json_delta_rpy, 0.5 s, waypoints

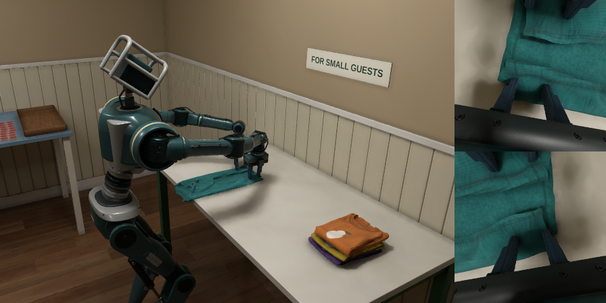R 595 -51 24, -1 15 -99, 100 1 -1, 41. L 595 68 23, -1 -13 -99, -100 0 1, 42. Base. Camera -401 -1502 874, 46 80 -38, 86 -50 0

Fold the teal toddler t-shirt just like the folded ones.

{"right": {"position": {"x": -0.2, "y": -0.2, "z": -9.5}, "rotation": {"roll": -0.1, "pitch": 0.0, "yaw": 0.0}}, "left": {"position": {"x": -0.4, "y": -0.1, "z": -10.0}, "rotation": {"roll": -0.1, "pitch": -0.2, "yaw": 0.0}, "grip": 0.27}}
